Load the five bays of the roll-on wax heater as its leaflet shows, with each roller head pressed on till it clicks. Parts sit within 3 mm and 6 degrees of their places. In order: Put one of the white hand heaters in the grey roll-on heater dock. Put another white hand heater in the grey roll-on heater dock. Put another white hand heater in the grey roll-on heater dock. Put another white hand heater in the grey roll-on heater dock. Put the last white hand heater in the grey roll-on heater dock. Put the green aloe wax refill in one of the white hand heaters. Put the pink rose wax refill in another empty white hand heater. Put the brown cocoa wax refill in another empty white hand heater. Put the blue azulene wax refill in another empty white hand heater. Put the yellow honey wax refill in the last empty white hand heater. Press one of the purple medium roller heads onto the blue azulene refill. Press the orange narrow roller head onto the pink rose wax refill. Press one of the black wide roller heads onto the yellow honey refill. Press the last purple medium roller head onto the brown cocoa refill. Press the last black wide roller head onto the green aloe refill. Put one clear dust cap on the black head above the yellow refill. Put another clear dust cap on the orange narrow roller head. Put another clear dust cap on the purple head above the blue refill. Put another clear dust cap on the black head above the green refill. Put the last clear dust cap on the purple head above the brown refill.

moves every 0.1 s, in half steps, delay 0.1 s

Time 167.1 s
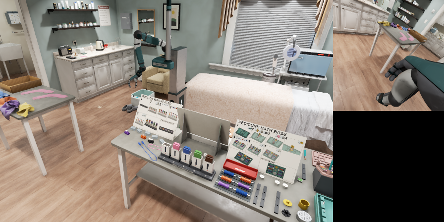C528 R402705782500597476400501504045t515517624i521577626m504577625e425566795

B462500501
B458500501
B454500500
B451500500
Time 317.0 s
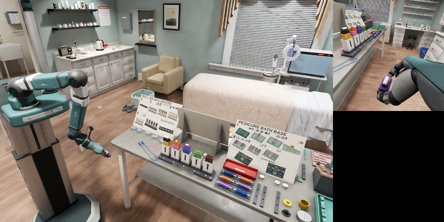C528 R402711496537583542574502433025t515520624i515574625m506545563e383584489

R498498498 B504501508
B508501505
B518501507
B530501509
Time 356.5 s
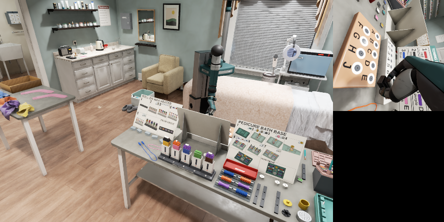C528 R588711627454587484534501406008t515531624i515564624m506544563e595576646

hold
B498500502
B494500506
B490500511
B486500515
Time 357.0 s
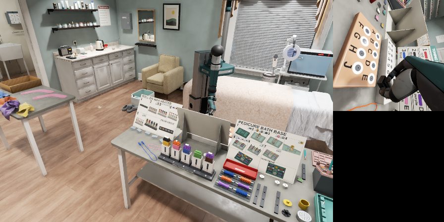C528 R588711628454587484535501406008t515531624i515564624m506544563e596576648

B481500519
B477500524
B472499528
B469499532
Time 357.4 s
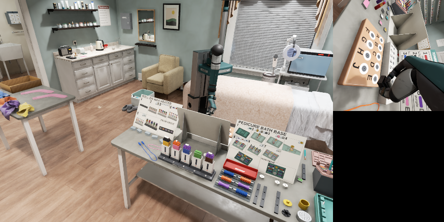C528 R591711634455587481540501409008t515531624i515564624m506544563e598576656

R502500502 B465499535
B461499539
B456498544
B453498548
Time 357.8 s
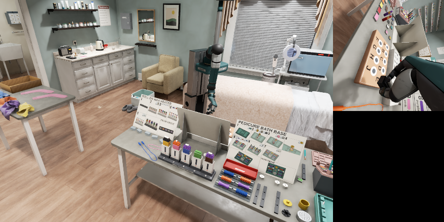C528 R596711647457587476550501413008t515531624i515564624m506544563e600576669

B450498550
B446497553
B443497557
B441497559
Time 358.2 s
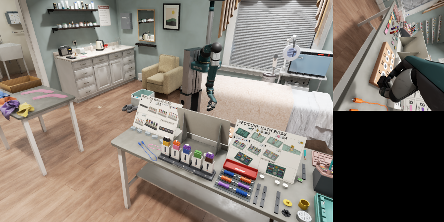C528 R600711665462587470563501422008t515531624i515564624m506544563e600576688

B438496562
B435496565
B433496566
B430496569
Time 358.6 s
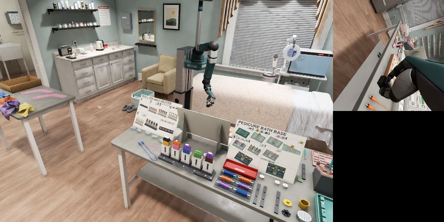C528 R600711687467587464576501435008t515531624i515564624m506544563e596576710

B429495572
R502500500 B426495573
B425495574
B424494575
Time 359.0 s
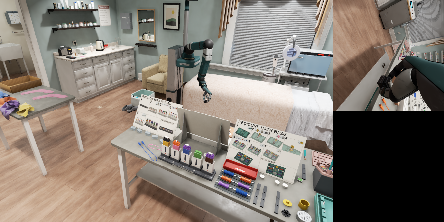C528 R596711712476587458588501452008t515531624i515564624m506544563e587576735

B423494578
B422494577
B421494577
B421494578
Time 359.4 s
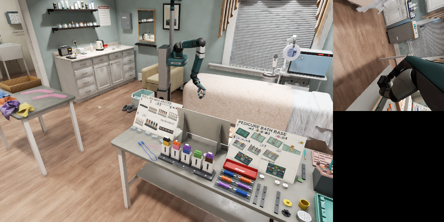C528 R586711738486587453596501473008t515531624i515564624m506544563e572576758

B421494578
B421494579
B421494578
B421494577
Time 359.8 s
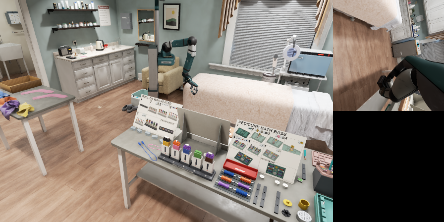C528 R569711761497587451600501496008t515531624i515564624m506544563e551576778

B422494577
B424494576
B425494574
B427494572
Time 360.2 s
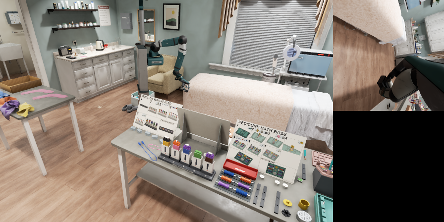C528 R548711780509587452598501519008t515531624i515564624m506544563e528576792

B428494570
B431495567
B432495565
B435495563
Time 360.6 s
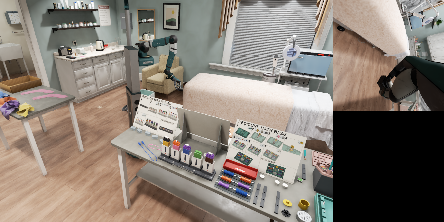C528 R526711792518587455592501539008t515531624i515564624m506544563e504576799

B437496560
R500500500 B440496555
B444497553
R502500500 B446497550
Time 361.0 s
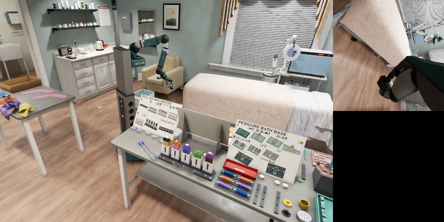C528 R505711799526587459583501555008t515531624i515564624m506544563e482576802

B449497547
B453498544
B457498538
B461498535
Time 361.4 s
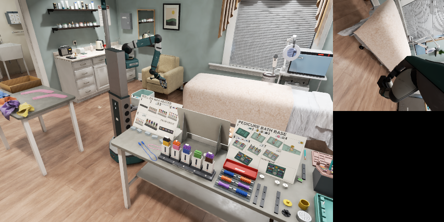C528 R487711801532587463575501566008t515531624i515564624m506544563e465576801

B464499532
R500500500 B468499527
B472499523
B477499520
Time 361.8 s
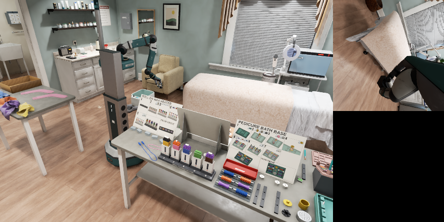C528 R475711801536587467567501574008t515531624i515564624m506544563e453576799

B481500516
R502500500 B485500512
B489500509
B493500507
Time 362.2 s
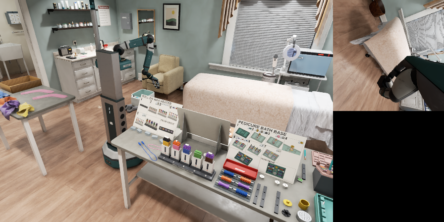C528 R469711800537587468564501577008t515531624i515564624m506544563e448576797

hold
hold
B500500500
B498500500
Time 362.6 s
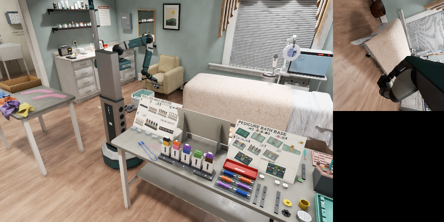C528 R468711800537587468564501577008t515531624i515564624m506544563e447576796

B493500501
B485500503
B477500502
B469500501
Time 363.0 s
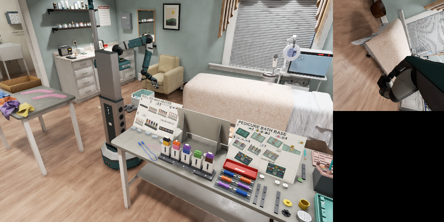C528 R465711798537587469563501578008t515531624i515564624m506544563e444576793

B462500501
B456500502
B450500503
Rt501523492m500501500 B444500505
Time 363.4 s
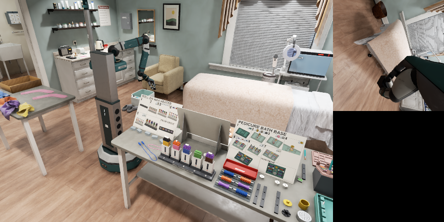C528 R456711785538587469562501578008t515531624i515564624m506544563e434576779

B438500506
B434500507
B431500508
B428500509
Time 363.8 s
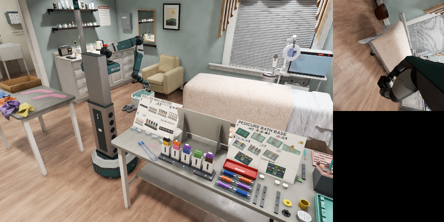C528 R441711765539587470560501580008t514531624i515564625m507545563e418576758

B426500509
B425500510
B425500511
B425500511
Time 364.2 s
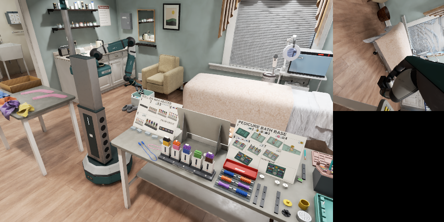C528 R424711742539587471558501581008t514531624i515564625m507545563e401576734

B426500511
B428500511
B432500510
B435500510
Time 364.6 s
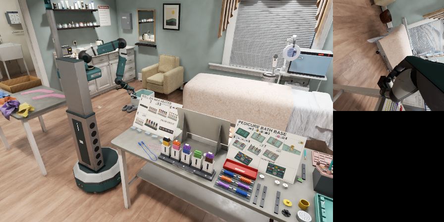C528 R407711718540587472556501583008t513531624i515564625m507545563e385576710

B439500509
Rt504522492 B444500509
B450500507
B457500507
